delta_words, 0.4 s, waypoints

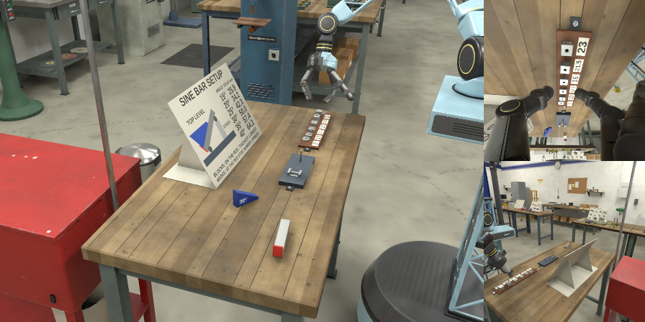R 302 672 1688, -10 92 -37, 95 -2 -31, 38, tips 0 -32 176, 30 125 157, 0 30 178, -30 125 157. Camera 782, 0 49 87, 100 -1 0

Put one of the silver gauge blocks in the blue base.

R right 3 down 30 away 2 tipnear 1 cw 1t500500500i500500500m500500501r500500500
